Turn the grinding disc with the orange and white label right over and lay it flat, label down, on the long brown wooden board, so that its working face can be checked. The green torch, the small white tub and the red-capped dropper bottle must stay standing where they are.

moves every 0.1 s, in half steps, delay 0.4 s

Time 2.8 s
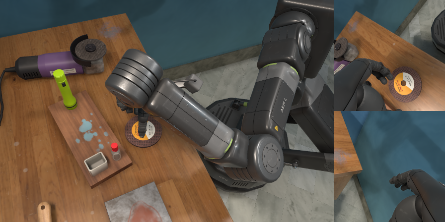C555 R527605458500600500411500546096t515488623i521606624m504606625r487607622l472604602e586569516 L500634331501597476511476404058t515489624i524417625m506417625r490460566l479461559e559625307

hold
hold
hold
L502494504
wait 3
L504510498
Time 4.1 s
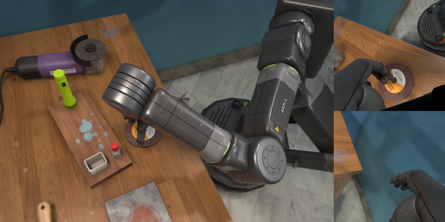C555 R527605458500600500411500546096t515488623i521606624m504606625r487607622l472604602e586569516 L501644329498596473495473404058t515489624i524417625m506417625r490460566l479461559e561627306

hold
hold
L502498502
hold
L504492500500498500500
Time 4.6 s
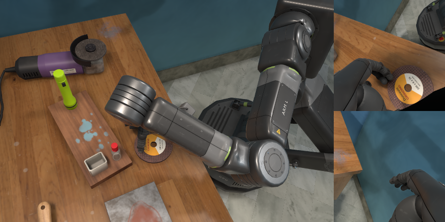C555 R527605458500600500411500546096t515488623i521606624m504606625r487607622l472604602e586569516 L501650328498596473495472404058t515489624i524417625m506417625r490460566l479461559e564630306

L514468486500488500500e506496497
L529448472500478500500e517488492
L543460457500474500500e535492488
L547482452498478500500e549500486
L530494468498486500500e537496490
Le514498496
hold
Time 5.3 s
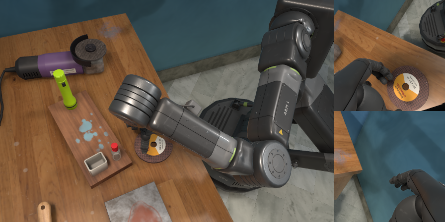C555 R527605458500600500411500546096t515488623i521606624m504606625r487607622l472604602e586569516 L504644325501596473503473404058t515489624i524417625m506417625r490460566l479461559e566629305

L500498502
L502500502
L500510502
L498522502
L498524502
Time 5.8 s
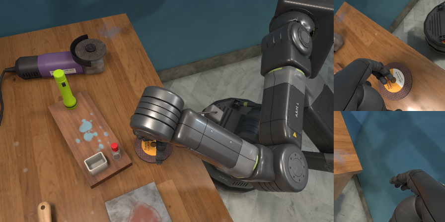C555 R527605458500600500411500546096t515488623i521606624m504606625r487607622l472604602e586569516 L510642318504596473514472405058t515489624i524417625m506417625r490460566l479461559e573628303

L500522502
L500518502
L502516502
L502508502
hold
